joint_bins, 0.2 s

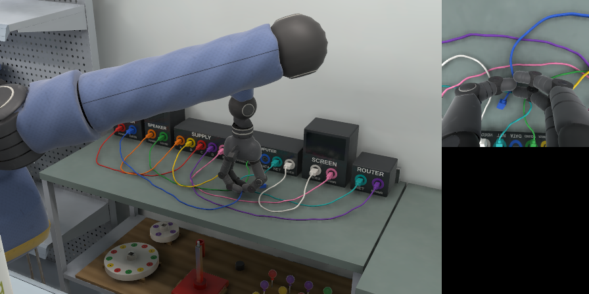R joints 112 45 -126 112 -65 6 52, 711 -297 22, 1 0 -100, -21 98 0, 0, tips 0 -9 159, 15 6 161, -15 5 160. Torso joints 675. Base. Camera -396 -1181 824, 68 60 -42, 65 -76 -2

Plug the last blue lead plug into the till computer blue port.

125 129 131 128 126 126 127 0 128 128 128 128 128 128 128 128 128 128 128 128 128
